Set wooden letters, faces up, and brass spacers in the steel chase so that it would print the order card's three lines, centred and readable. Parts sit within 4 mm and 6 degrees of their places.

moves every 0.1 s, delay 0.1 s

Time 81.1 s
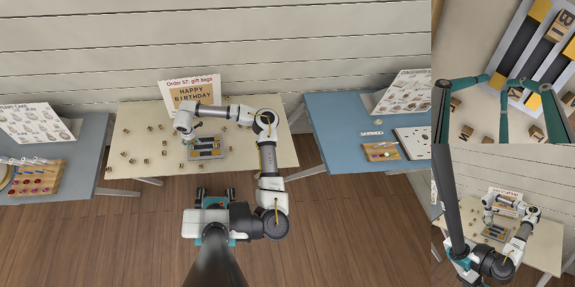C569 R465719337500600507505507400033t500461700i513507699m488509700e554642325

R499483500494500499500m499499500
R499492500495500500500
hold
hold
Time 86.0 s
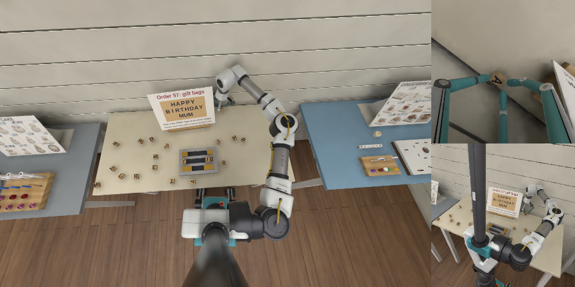C569 R511719399494599514403498477033t500462699i513508699m487508700e574648322

R496507503500503499500
R498513501
R499517500
R499516499
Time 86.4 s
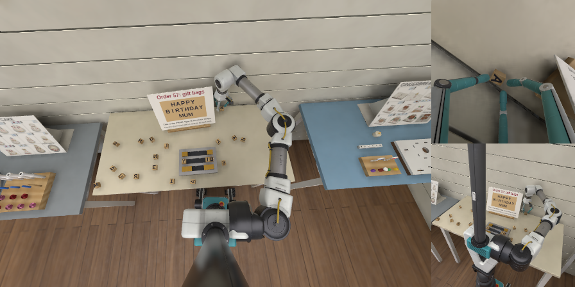C569 R510721401496599514402498480033t500462699i513508699m487508700e572649322

R499512499
R499507498
hold
hold
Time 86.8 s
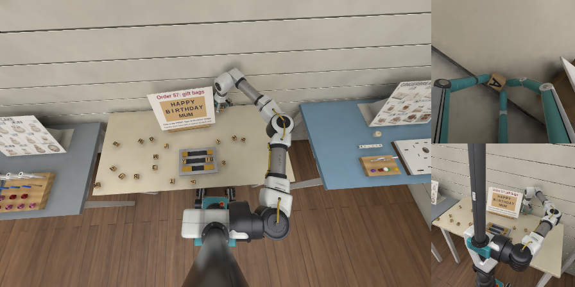C569 R510726401496599514402499480033t500462699i513508699m487508700e572651323

R499499499
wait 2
Rt500503501i498499501m502499501
hold
Rt500504500
Rt500505500i497498500m503498500
